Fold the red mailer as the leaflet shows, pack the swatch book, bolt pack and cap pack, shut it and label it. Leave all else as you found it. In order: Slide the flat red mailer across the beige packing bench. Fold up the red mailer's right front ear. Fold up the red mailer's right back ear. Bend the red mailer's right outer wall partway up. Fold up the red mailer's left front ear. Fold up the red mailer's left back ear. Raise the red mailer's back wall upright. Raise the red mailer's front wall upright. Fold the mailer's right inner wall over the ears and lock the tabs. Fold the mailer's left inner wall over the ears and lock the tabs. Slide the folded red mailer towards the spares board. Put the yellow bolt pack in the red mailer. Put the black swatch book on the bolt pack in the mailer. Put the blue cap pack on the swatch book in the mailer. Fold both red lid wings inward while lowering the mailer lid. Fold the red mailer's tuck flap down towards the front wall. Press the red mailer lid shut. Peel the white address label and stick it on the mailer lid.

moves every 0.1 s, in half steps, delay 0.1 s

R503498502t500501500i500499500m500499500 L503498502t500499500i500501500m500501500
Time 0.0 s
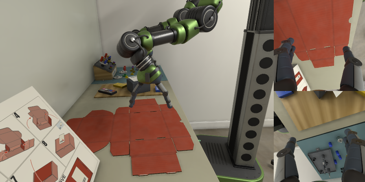C521 R514571553500600500403500524126t500425646i512574647m488574647e579488569 L509571401500600500597500476126t500575645i512426647m488426647e568496444

R501500503500502504500t500509500i500491500m500491500 L498496503498498503500t500491500i500509500m500509500
R498502503499506509500t500512500i500488500m500488500 L491494507497496510500t500488500i500512500m500512500
R491506507497512517500t500511500i500489500m500489500 L477492512493494519500t500489500i500511500m500511500
R485506510496520526500t500502500i500501500m500501500 L463490520489490531500t500498500i500500499m500500499
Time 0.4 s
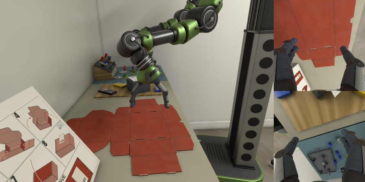C521 R513571553497600500403498525111t500435646i512563647m488563647e580489569 L508571402497600499597502478112t500565646i512436647m488436647e568497445

R482506515496528530500t500509501i500493501m500493501 L451488527487486537500t500490501i500507501m500507501
R483504518495532532500t500503499i500497499m500497499 L447484534487482541500t500497500i500504500m500504500
R486500520493534531500t500503499i500497499m500497499 L447480538491482543500t500491501i500508501m500508501
R489496522492534530500t500501500i500500499m500500499 L449478542493480543500t500480500i500517501m500517501
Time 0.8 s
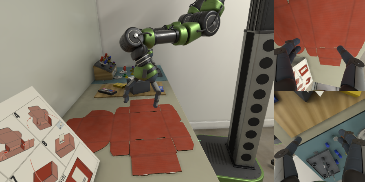C521 R510572556481598500410483540100t500441646i512558647m488558647e588497571 L499569406477597491597521485099t500558646i512442647m488442647e573501449

R493492524491536527500t500515501i500489501m500489501 L451476548496480542500t500496500i500503500m500503500
R498490527490538524500t500499500i500499500m500499500 L455476552499478541500t500507499i500495499m500495499
R500488528488540523500t500496499 L458476559502476540500
R503488530488540521500t500492499 L460474564504474540500i500494499m500494499
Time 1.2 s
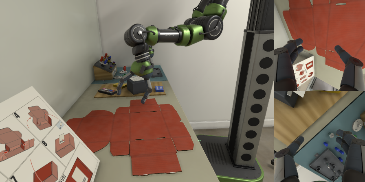C521 R508571559466594501424473559091t500446646i512554647m488554647e598504575 L490565413456589485590544495092t500555647i512446647m488446647e579506454

R505486531488540521500 L464474569509474540500
R508484533486540520500 L470476575513474538500
R510482534485540517500 L475478578516474535500
R512480535484540516500 L478478580519472535500
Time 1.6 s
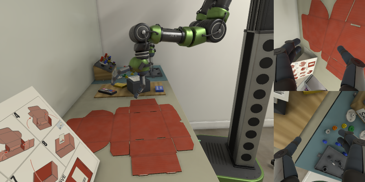C521 R508569564456590503444470577099t500441646i512558647m488558647e608509577 L483561425440578481577562511100t500559646i512442647m488442647e585509459

R514480536484540516500 L484480586521472531500
R514480539485540514500 L488484591525472529500
R516480540483540513500 L493486594528472524500
R516480540481540512500 L498490597532472521500
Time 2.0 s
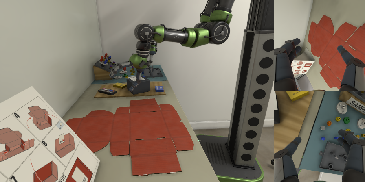C521 R510565571449586506469475591100t500441646i512558647m488558647e619513579 L480558441430568479560572534100t500559646i512442647m488442647e593512465

R519480539479542511500 L503494597534474518500
R520478540479542511500 L506496599535474516500
R522478541480540509500 L513498600537474513500
R523478544480540509500 L516498602539474509500
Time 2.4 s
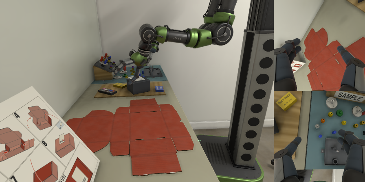C521 R513562578446584509493485599100t500441646i512558647m488558647e628515580 L480557458427566481546568557100t500559646i512442647m488442647e599514468

R523480544479540508500 L520500603541476506500
R522478546479540508500 L524502605541478501500
R520482540480534507500 L527504604540478498500
R518486532484526507500 L528502605541478497500
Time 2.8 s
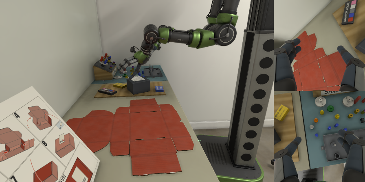C521 R516558585445582511516497599100t500441646i512558647m488558647e635516580 L484557475429569486536553577100t500559646i512442647m488442647e604515470

R511490521490518506500 L533504605541480494500
L535502606542482492500
R502496504 L537500606542482488500
L540498605543482486500
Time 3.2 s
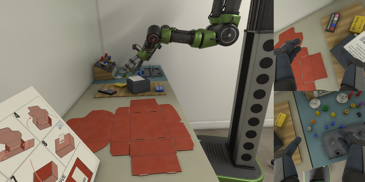C521 R518557588443582512524502597100t500441646i512558647m488558647e638516579 L489558493433574495527531591100t500559646i512442647m488442647e608516472

L540496605541484485500
L543496604541486482500
L541494592535488484500
L533494573529492487500
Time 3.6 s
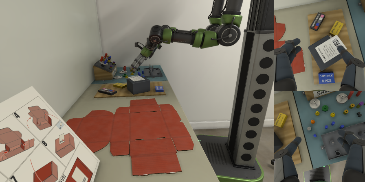C521 R518557588443582512524502597100t500441646i512558647m488558647e638516579 L495558509440580505521510597100t500559646i512442647m488442647e610516472

L524494547520494491500
L512496523
hold
hold
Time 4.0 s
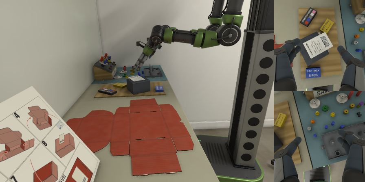C521 R518557588443582512523502597100t500441646i512558647m488558647e638516579 L499557517444582512518498598100t500559646i512442647m488442647e611516472

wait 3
R504498500 L503498499
hold
L504498498
R503498499
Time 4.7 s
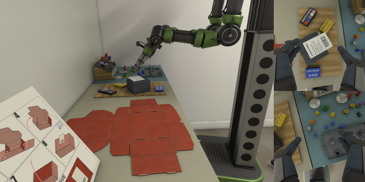C521 R518557588443582512523502597100t500441646i512558647m488558647e638516579 L499557517444582512518498598100t500559646i512442647m488442647e611516472

L503498499
hold
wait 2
B499505501
B497513504
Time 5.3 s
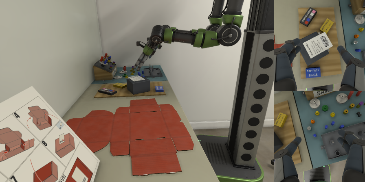C521 R518557588443582512523502597100t500441646i512558647m488558647e638516579 L499557517444582512518498598100t500559646i512442647m488442647e611516472

B495523507
B493532509
B492540511
B490548514
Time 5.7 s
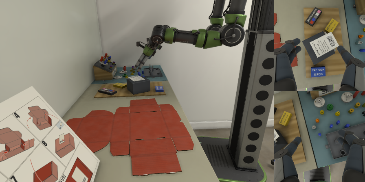C521 R517557579443582511522502598100t500441646i512558647m488558647e637516571 L499557507444582511516498599100t500559646i512442647m488442647e612516463

B489554516
B487559517
B486563518
B485567520
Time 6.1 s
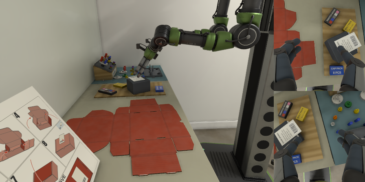C521 R514557550443582508518502598100t500441646i512558647m488558647e634516548 L499557478443582508512498599100t500559646i512442647m488442647e614516440

B485569520
B485570520
B485570520
B485569520
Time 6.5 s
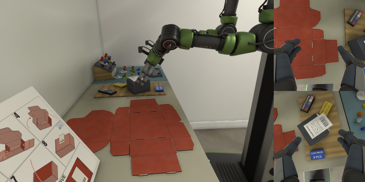C521 R512557513442582505512502599100t500441646i512558647m488558647e632516518 L502557440443582505506498600100t500559646i512442647m488442647e618516409

B485565519
B486561518
B488556517
B490550515
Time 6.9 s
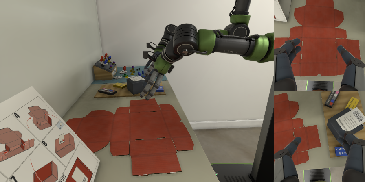C521 R512557473442582502506502600100t500441646i512558647m488558647e632516483 L507557399443582502500498600100t500559646i512442647m488442647e625516373

B491542512
B492535510
B494526508
B497517505
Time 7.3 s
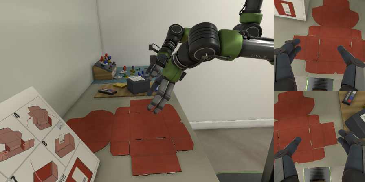C521 R513557451442582500502502600100t500441646i512558647m488558647e633516467 L510557377443582500497498600100t500559646i512442647m488442647e630516357

B499508502
R501500505
hold
hold
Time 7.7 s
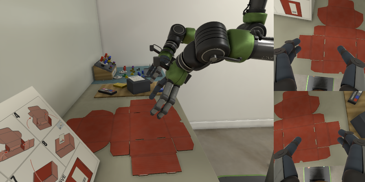C521 R514557447442582500502502600100t500441646i512558647m488558647e633516465 L511557374443582500496498600100t500559646i512442647m488442647e630516355

hold
hold
hold
hold
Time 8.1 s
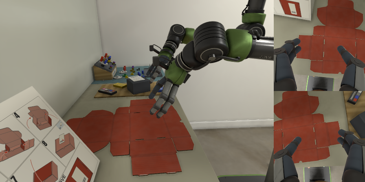C521 R514557447442582499502502600100t500441646i512558647m488558647e633516465 L511557374443582499496498600100t500559646i512442647m488442647e630516355

hold
hold
R502502501 L502502501
R503514499e498514499 L503514499e498514499
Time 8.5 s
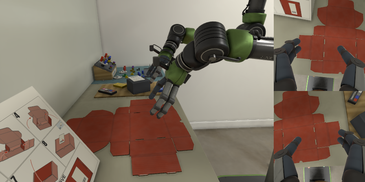C521 R514557447442582499502502600100t500441646i512558647m488558647e633516465 L511557374443582500496498600100t500559646i512442647m488442647e630516355

R503530499e498532499 L503530499e498532499
R503546499e498548499 L503544499e498548499
R502546501e498552499 L502546501e497552501
R502536501e497540501 L502536501e497540501
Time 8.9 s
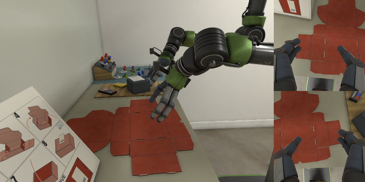C521 R514563447442582499502502600100t500441646i512558647m488558647e633522465 L511563374443582500496498600100t500559646i512442647m488442647e630522355

hold
hold
L503500499
hold
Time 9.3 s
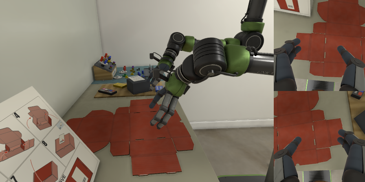C521 R514566447442582499502502600100t500441646i512558647m488558647e633525465 L511566374443582500496498600100t500559646i512442647m488442647e630525355

hold
hold
R475512499499500502500 L475516499501498503500
R450526498500498504500 L448532497500498504500
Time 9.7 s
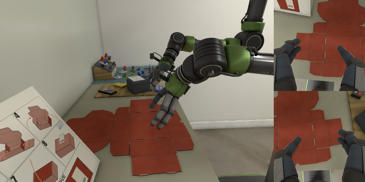C521 R513567447442582499502502600100t500441646i512558647m488558647e632525465 L510567374443582499496498600100t500559646i512442647m488442647e630525355

R425538497 L423548496500498507500
R413544497501498505500 L411556496499498509500
R409544497499498506500 L407558496499496509500
R410544498500496507500 L409558497499496509500
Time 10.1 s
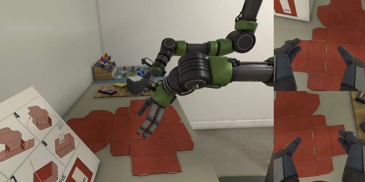C521 R501573447440580499501502600100t500441646i512558647m488558647e623524465 L498574373440580499495498600100t500559646i512442647m488442647e621524355

R413544497499496506500 L418562498499496509500
R415546498500496507500 L429568498
R420554497499498506500 L454570499500498504500
R432560497499498506500 L479566499
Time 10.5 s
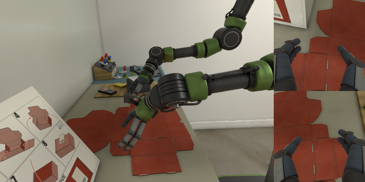C521 R484582446437578497498502600100t500441646i512558647m488558647e603518465 L483587373436577497493498600100t500559646i512442647m488442647e603518355

R457564498 L497550501
R484560500 L504534500
R500546500502500501500 L504516500
R507530500
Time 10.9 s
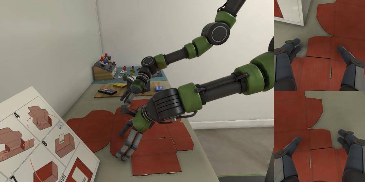C521 R479592446436577496498503600100t500441646i512558647m488558647e592512465 L482594373436576497492498600100t500559646i512442647m488442646e599517355

R503516499
R503508499
hold
hold
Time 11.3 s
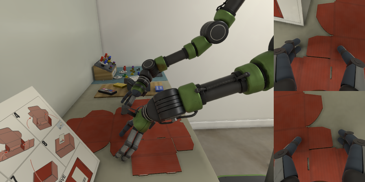C521 R479594446435576498498501600100t500441646i512558647m488558646e591511465 L482594373435576496493499600100t500559646i512442647m488442646e599517355

R518502485 L517504515
R535502472 L532502528
R559502472 L553502532
R578502481497502498500 L570502523503502499500m500503501
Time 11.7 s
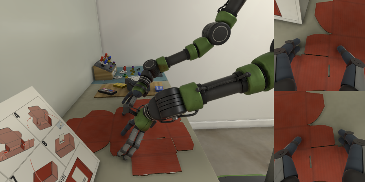C521 R482594443435576498498501600101t500441646i512558647m488561646e596514464 L485594376436576496493499600102t500559646i512442647m488439646e603519356

R586500495497504498500m500497501 L578502514m500504501
R586502500m500496501 L577502508503504499500m500505501
R581502504497504501500 L575502507503504499500
R579502505497504501500m500495501 L570502507503504499500m500505501
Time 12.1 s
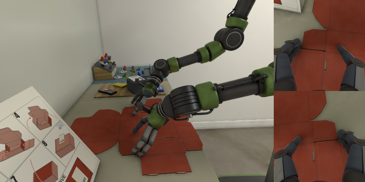C521 R494594443436577498499501600101t500441646i512558647m488560646e609520464 L496594377435576497494499600101t500559646i512442647m488440646e613522356

R580502506498506499500m500495501 L570502507503504499500m500506501
R581502504m500495501 L572502508
R581502504498504499500m500495501 L572502508503504499500
R581502504498504499500m500495501 L572504508m500505501
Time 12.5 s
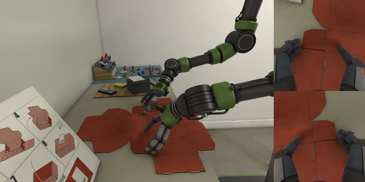C521 R508594444436576500502501600100t500441646i512558647m488558647e626524464 L508594379435576499497499600100t500559646i512442647m488442647e627525355

R576502505498504499500 L566504507503504499500
R567502505498504499500 L559504507
R552504503 L546504504
R537504501 L535504504
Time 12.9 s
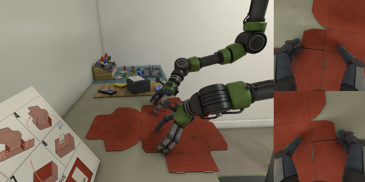C521 R518594445436576501504501600099t500441646i512558647m488557647e635525465 L517594379435576500499499600100t500559646i512442647m488442647e634525355

hold
R512500500 L511500502
R502480504m500497500 L502480497501500498500
R498458508497500501500 L500458496501502498500
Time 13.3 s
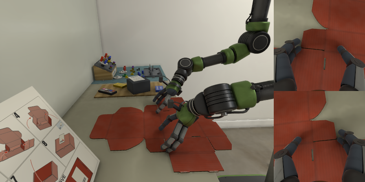C521 R521594445435576502504501600099t500441646i512558647m488557647e639525465 L520594380435576500499499600100t500559646i512442647m488442647e638525354

R495448513507492509500m500499500 L510444506498514499500m500503501
R498454520516482516500m500502500 L525446520496528500500m500498500
R501464522524474521500m500503500 L539454532491538499500
R500466523528472524500 L543460537488542500500m500497499
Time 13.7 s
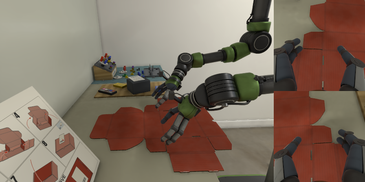C521 R520586448430572501496494600099t500441646i512558647m488557647e642525465 L522585382436577507511501599099t500559646i512442647m488444647e641525354

R501468522527470525500 L544464540488544500500
R501468522527470525500 L543470542489544498500
R502468520527470525500 L539478544490544497500
R503466518528470524500 L538486546490544494500
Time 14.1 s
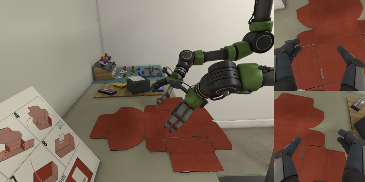C521 R520580451421561499481477595100t500441646i512558647m488558647e645525465 L530580389440578517536507593100t500559646i512442647m488442647e642525354

R506468517528470524500 L535494546491544492500
R507468516528468524500 L534500545490544489500
R509468517528470524500 L531504546491544488500
R509466517528470524500 L531508546489542487500
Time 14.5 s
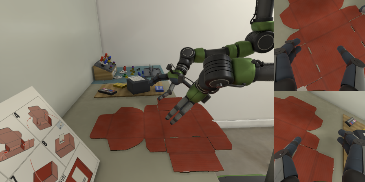C521 R520575454414550493469459586100t500441646i512558647m488558647e647525464 L535579397449582527559510580100t500559646i512442647m488442647e638525354

R510468515528470524500 L529510545491542488500
R510468515526468523500 L529510545492542486500
R514468515526468523500 L528510542492542486500
R517468515526468523500 L527510541491540483500
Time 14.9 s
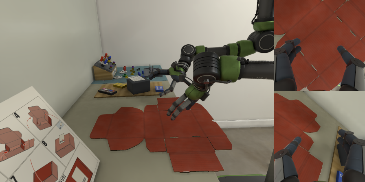C521 R522569456410540484461442571100t500441646i512558647m488558647e649525463 L540581405463587533577509563100t500559646i512442647m488442647e631525356

R521472512527468521500 L522508534492534486500
R522472511527466521500 L516506528494528487500
R524476510527466521500 L511502516
R527478509525466520500
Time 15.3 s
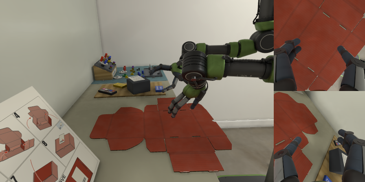C521 R525564458410533472457427553100t500441646i512558647m488558647e651525462 L544583410476591535587505548100t500559646i512442647m488442647e625524358

R532484509525464520500
R534486509525464517500
R538490506525464517500
R539494505523462516500
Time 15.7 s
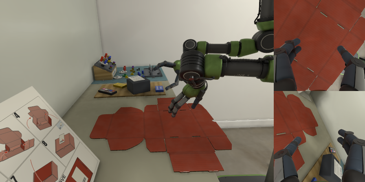C521 R530562459414529458456416532100t500441646i512558647m488558647e652524461 L544583410476591535588504548100t500559646i512442647m488442647e624524358

R540498503524462514500 L500500500
R543500502522460513500
R546502501521460512500
R547504502520458514500
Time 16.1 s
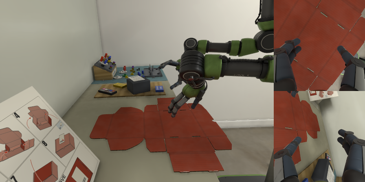C521 R536562459422528445458410513100t500441646i512558647m488558647e653524460 L544583410476591535588504548100t500559646i512442647m488442647e624524358

R549504504518458513500
R549504504518458513500
R551506505516458512500
R553506506516456512500
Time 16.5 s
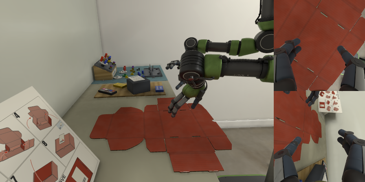C521 R546563460436530429465407491100t500441646i512558647m488558647e652524459 L544583410476591535588504548100t500559646i512442647m488442647e624524358

R555506505514456511500
R556506508513454510500
R556508508511454509500
R557508510508454510500
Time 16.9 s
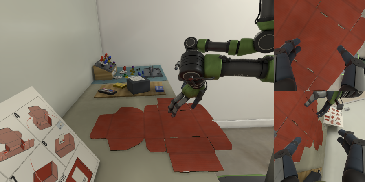C521 R555564460455533417476406476100t500441646i512558647m488558647e650525459 L544583410476591535588504548100t500559646i512442647m488442647e624524358

R559508510508454510500
R559508510507454509500
R560508512505454508500
R557508513502454508500
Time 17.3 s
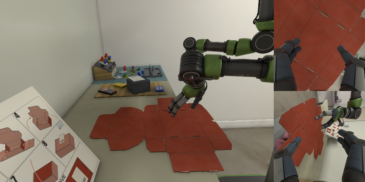C521 R565566462476534409488406468100t500441646i512558647m488558647e648525459 L544583410476591535588504548100t500559646i512442647m488442647e624524358

R548506512500460507500
R538504511500468504500
R524502507
R512500503
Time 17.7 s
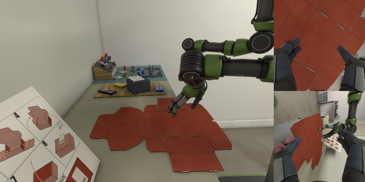C521 R572567464493534406497406466100t500441646i512558647m488558647e646525460 L544583410476591535588504548100t500559646i512442647m488442647e624524358

R505498499500496500500
hold
hold
hold
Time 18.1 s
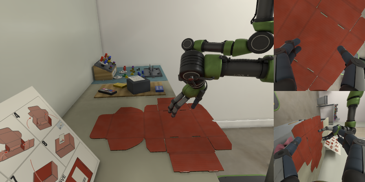C521 R573567464495534406498406466100t500441646i512558647m488558647e646525461 L544583410476591535588504548100t500559646i512442647m488442647e624524358

hold
hold
R501500498
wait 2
R501500498 L501522498
R502504497 L499544495
R501530491 L499560495
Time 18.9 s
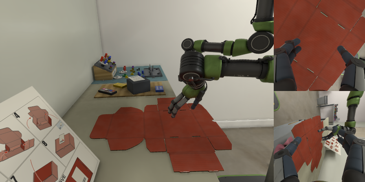C521 R573567464495534406498406466100t500441646i512558647m488558647e646525461 L544586410476591535588504548100t500559646i512442647m488442647e624524359

R500558484 L499560495
R499580478 L501548498
R500588477 L501532498
R499586469 L503516499
